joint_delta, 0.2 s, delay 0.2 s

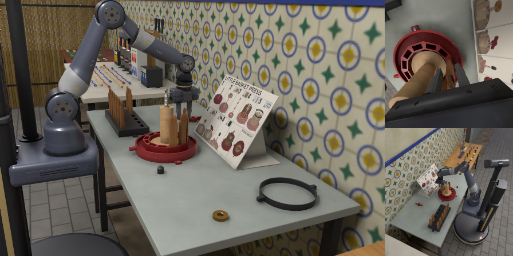R joints 2 35 82 0 63 89, 533 -12 136, 1 0 -100, 100 -1 1, 32. Torso joints 429. Base. Camera -17 -1335 587, 38 86 -33, 92 -40 3

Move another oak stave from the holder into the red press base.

R388499498499502612500 B500500500
